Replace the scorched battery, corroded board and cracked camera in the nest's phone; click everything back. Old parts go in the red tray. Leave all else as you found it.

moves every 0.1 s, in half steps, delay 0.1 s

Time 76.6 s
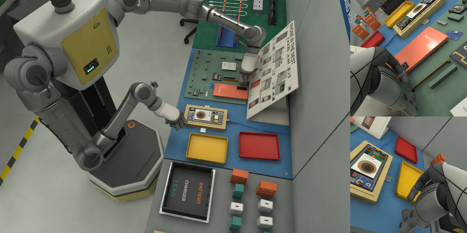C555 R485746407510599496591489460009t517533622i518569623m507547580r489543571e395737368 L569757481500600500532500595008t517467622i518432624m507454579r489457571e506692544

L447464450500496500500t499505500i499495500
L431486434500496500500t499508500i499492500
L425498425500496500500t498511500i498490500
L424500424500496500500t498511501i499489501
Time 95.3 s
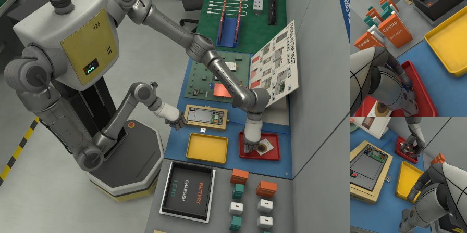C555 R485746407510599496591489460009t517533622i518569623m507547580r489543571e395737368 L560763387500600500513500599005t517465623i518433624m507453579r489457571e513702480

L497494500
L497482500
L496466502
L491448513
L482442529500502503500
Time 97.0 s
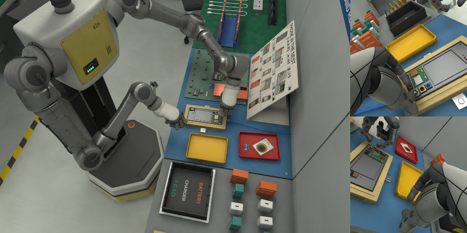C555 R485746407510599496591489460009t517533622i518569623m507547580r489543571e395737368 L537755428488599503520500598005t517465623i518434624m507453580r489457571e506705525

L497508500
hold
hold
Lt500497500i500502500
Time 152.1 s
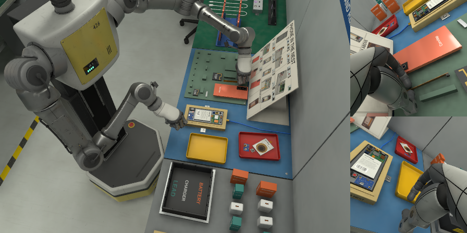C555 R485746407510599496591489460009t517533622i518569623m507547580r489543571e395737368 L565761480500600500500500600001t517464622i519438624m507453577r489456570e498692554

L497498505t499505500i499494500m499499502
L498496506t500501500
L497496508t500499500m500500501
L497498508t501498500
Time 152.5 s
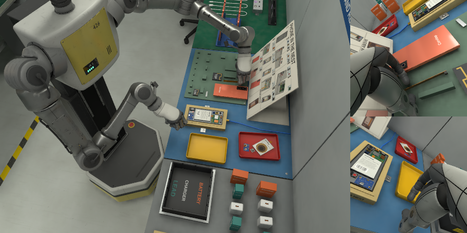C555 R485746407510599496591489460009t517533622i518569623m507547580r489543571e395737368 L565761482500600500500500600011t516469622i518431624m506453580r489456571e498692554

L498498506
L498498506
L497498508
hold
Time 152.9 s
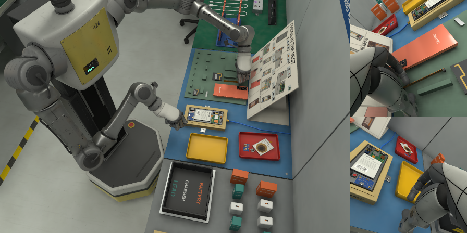C555 R485746407510599496591489460009t517533622i518569623m507547580r489543571e395737368 L565761483500600500500500600009t517468622i518431624m507453580r489456571e497691555

L497498505
L497494505
L498490503
L498488499
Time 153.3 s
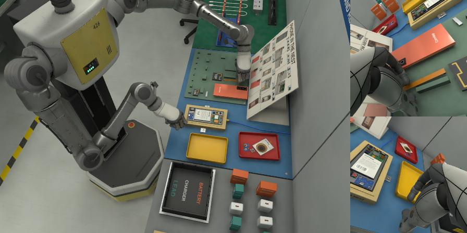C555 R485746407510599496591489460009t517533622i518569623m507547580r489543571e395737368 L565761485500600500500500600009t517468622i518431624m507453580r489456571e497691556

L501484498500502500500
L508478496500508500500
L516474492500516500500t500498500i500502500
L524478487500522500500t500499500i500501500
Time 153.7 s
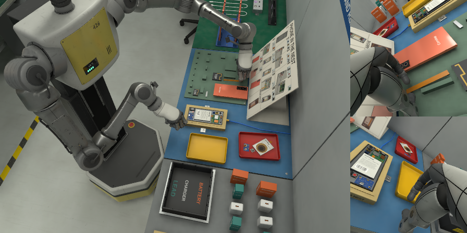C555 R485746407510599496591489460009t517533622i518569623m507547580r489543571e395737368 L567757484500600500504500600009t517468622i518431624m507453580r489456571e498690555

L528484485501524498500t500496499i500504498m500500499r500500499
L524492487500522500500t500499500i500502500m500500501r500500501
L516494492502518501500i500501500m500500501
L506496495t500497499i500503499m500500499r500500499
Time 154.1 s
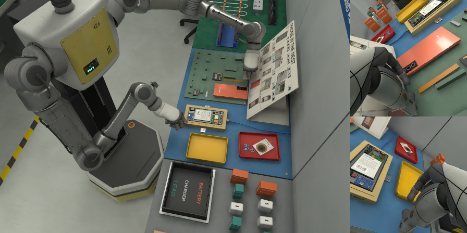C555 R485747407510599496591489460009t517533622i518569623m507547580r489543571e395737368 L573755481500600499521501598005t517465622i518434623m507454580r489457571e505689547

L501496498501502498500t500500501i500501500m500499500r499500500
Lt500497499i500503499m500499499r500500499
Lt500500501i500500501m500500501r500500501
L496500499500500500500m500500501
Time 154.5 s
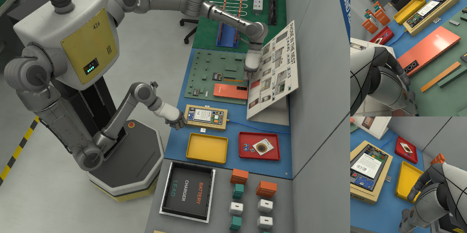C555 R485746407510599496591489460009t517533622i518569623m507547580r489543571e395737368 L573755481500600500523500597003t517464622i519435623m507453579r489457571e507689545

L488508499500504500500
L480516501500506500500
L482522502500504500500
L487524501
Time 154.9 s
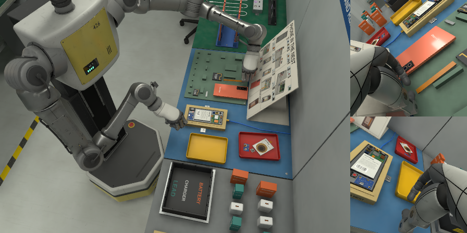C555 R485746407510599496591489460009t517533622i518569623m507547580r489543571e395737368 L571757481500600500526500597004t517464623i519434624m507453580r489456571e506690545

L493522500500502500500
L497516498
hold
hold
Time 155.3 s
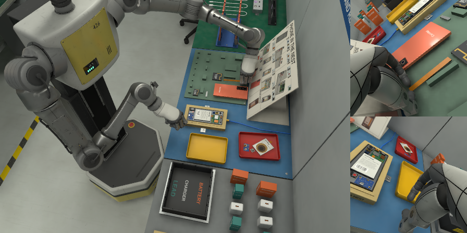C555 R485746407510599496591489460009t517533622i518569623m507547580r489543571e395737368 L570762481500600500527500596004t517464623i519434624m507453580r489456571e505692544

L497496500
Lt500498500i500502500
Lt501494500i500505500
hold
Lt501494500i501506500
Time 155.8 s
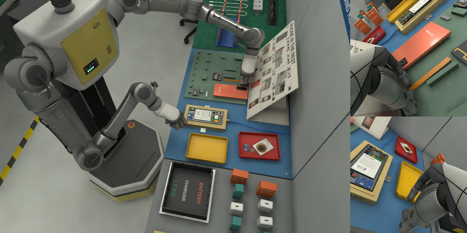C555 R485746407510599496591489460009t517533622i518569623m507547580r489543571e395737368 L570762481500600500527500596001t518462623i519436624m507453580r489456571e505692544

Lt501494500i501506500
Lt500497499i500503499
Lt501495497i501505496m500500497r500500497
hold
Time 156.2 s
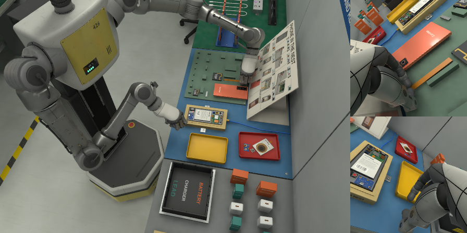C555 R485746407510599496591489460009t517533622i518569623m507547580r489543571e395737368 L570762481500600500527500596000t518458623i519439625m507453580r489456571e505692544

Lt501493497i501507497m500500496r500500497
Lt501492498m500500497r500500497
hold
L497496500t501492497m500500497r500500497
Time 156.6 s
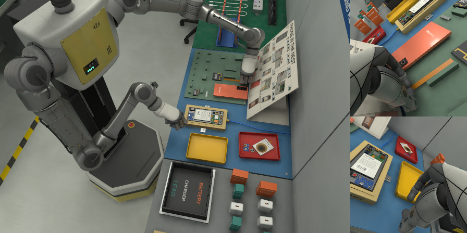C555 R485746407510599496591489460009t517533622i518569623m507547580r489543571e395737368 L570762481500600500527500596000t518458623i519440624m507453576r489456568e505692544

hold
L498496499t501492497m500500497r500499497
L498492499t501492497m500500497r500499497
L496490499
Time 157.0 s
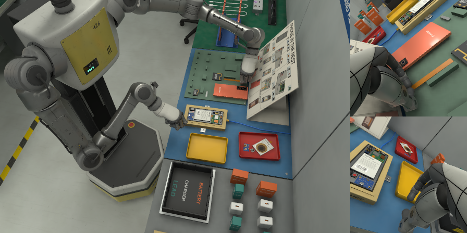C555 R485746407510599496591489460009t517533622i518569623m507547580r489543571e395737368 L570762481500600500527500596000t518458623i519440624m507453573r489456565e505692544

L496486499t501492497m500500497r500499497
L497484500
L498482499
Lt501493497m500499499r500499499
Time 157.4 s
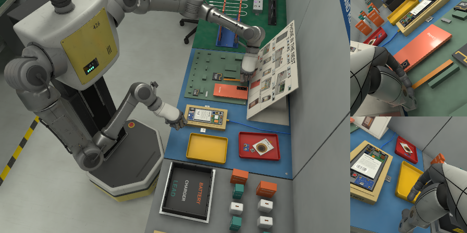C555 R485746407510599496591489460009t517533622i518569623m507547580r489543571e395737368 L570759481500600500527500596000t518457623i519440624m507453569r489455561e505691545

hold
L497496500
hold
hold
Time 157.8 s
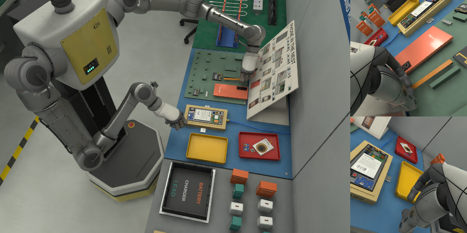C555 R485746407510599496591489460009t517533622i518569623m507547580r489543571e395737368 L570758481500600500527500596000t518457623i519440625m507452568r489454560e506691545

Lt500494498m500499500
L497490498t500496499i501505498m500500502r500500502
L497476498m500500503r500501503
L486466485m500501504r500501504
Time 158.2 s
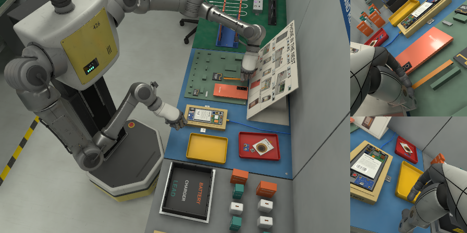C555 R485746407510599496591489460009t517533622i518569623m507547580r489543571e395737368 L570757481500600500527500596000t518457623i519440625m507452569r489454561e506690545

L467468460r500501503
L452480437e499500502
L445490425
L442496420
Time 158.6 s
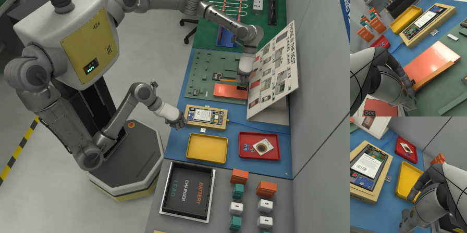C555 R485746407510599496591489460009t517533622i518569623m507547580r489543571e395737368 L563752471500600501527499596000t518457623i519440625m507453572r489455564e505689547

L440498419
L440498419498502499500
L439498420
L440498419
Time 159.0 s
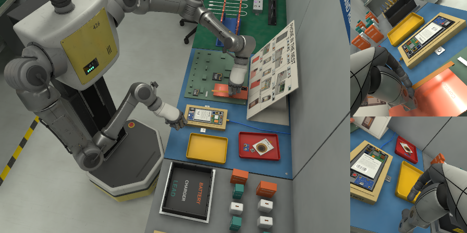C555 R485746407510599496591489460009t517533622i518569623m507547580r489543571e395737368 L551752453500600500528499596000t518457623i519440625m507453572r489455565e505693544

L440496419
L440498419500502500500
L442498420
L442498423
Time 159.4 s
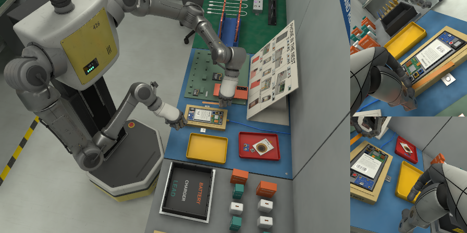C555 R485746407510599496591489460009t517533622i518569623m507547580r489543571e395737368 L538752436500600501528499596000t518457623i519440625m507453572r489455565e506699536

L444496426
L454502441
L470510462497502500500
L485512482
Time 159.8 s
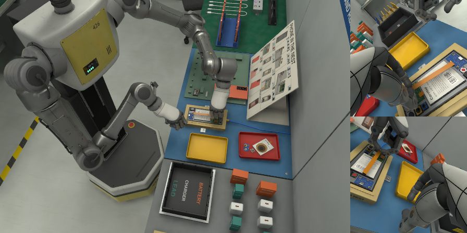C555 R485746407510599496591489460009t517533622i518569623m507547580r489543571e395737368 L528752422500600501529499596000t518457623i519440625m507453572r489455565e506705526

L493506495
hold
hold
hold
L497502498500496500500
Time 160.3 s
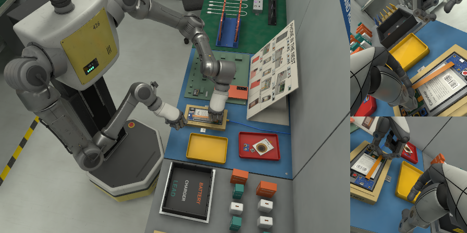C555 R485746407510599496591489460009t517533622i518569623m507547580r489543571e395737368 L527754420500600500529500596000t518457623i519440625m507453572r489455565e506706525

L497508498501494498500
L497510500501494498500
L497508500
L497508500
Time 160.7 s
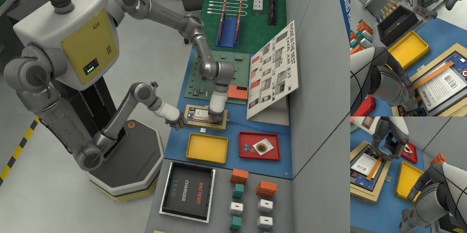C555 R485746407510599496591489460009t517533622i518569623m507547580r489543571e395737368 L527755420500600500526500597000t518457623i519440625m507453572r489455565e504708525

L498508499
hold
L497500500
hold
